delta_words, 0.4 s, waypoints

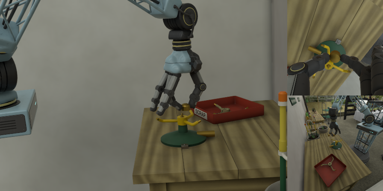R 111 316 1254, 0 100 1, -93 0 -36, 23, tips 0 -25 175, 30 102 174, 0 22 177, -30 99 175. Camera 466, -2 22 98, 100 8 0

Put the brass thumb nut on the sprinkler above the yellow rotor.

R left 5 down 11 away 72 ccw 13 tipright 1 close 15t500514496i500506496m500479492r500498501
